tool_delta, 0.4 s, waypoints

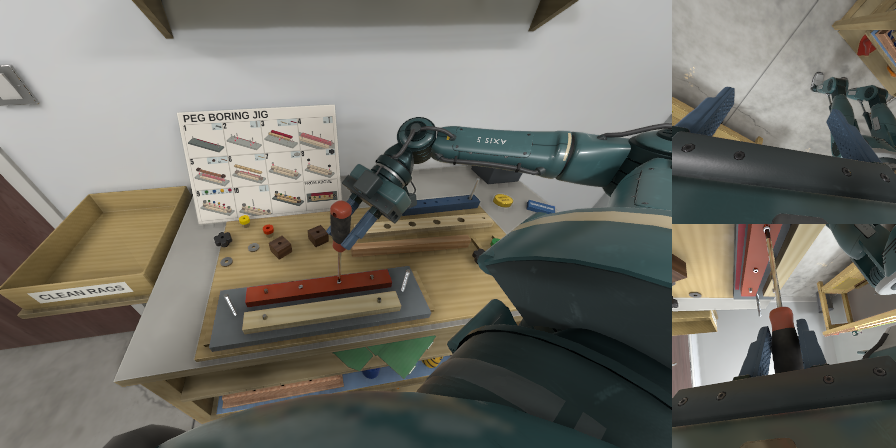R 9 318 323, -62 61 -49, 63 2 -78, 30. L -558 211 -189, 0 100 0, 81 0 59, 110. Base. Head -36 42. Camera 500, 0 67 74, 100 0 0

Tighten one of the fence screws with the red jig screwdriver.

R501501501527502522470 L500500500 B500500500
